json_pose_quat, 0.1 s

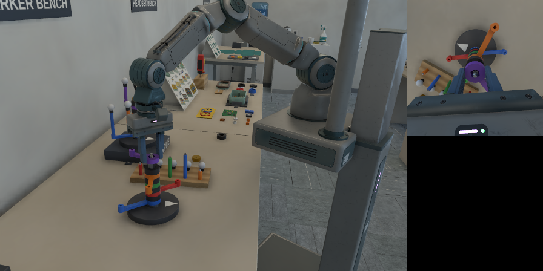R 252 598 173, -1 -1 -100, 29 96 -1, 37. Base. Camera -360 1142 563, 58 -72 -37, -77 -63 3
{"arm": {"position": [0.252, 0.598, 0.173], "rotation": [0.002, -0.149, -0.989, 0.005], "gripper": 0.037}, "base": [0.000, 0.000, 0.000]}

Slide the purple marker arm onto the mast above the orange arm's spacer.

{"arm": {"position": [0.253, 0.599, 0.161], "rotation": [0.002, -0.151, -0.988, 0.005], "gripper": 0.000}}
